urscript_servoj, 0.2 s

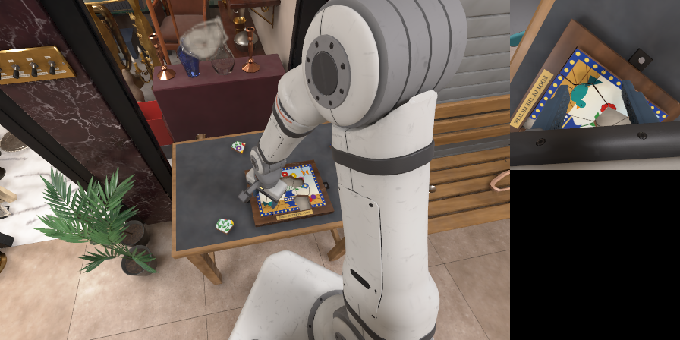R joints -52 29 132 -1 19 -117, 302 302 65, 1 0 -100, 19 98 1, 60. Torso joints 501. Base. Head 26 57. Camera -13 181 739, 49 24 -84, 44 -90 0
servoj([-0.8995, 0.4985, 2.3003, -0.0209, 0.3334, -2.0345])
rq_move(116)
set_torso([0.501])
set_base([0.000, 0.000, 0.0000])
set_head([0.4601, 0.9881])

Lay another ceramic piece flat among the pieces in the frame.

servoj([-1.0459, 0.5064, 2.2950, 0.0011, 0.3365, -1.9305])
set_base([0.000, 0.000, -0.0001])
set_head([0.4571, 0.9885])
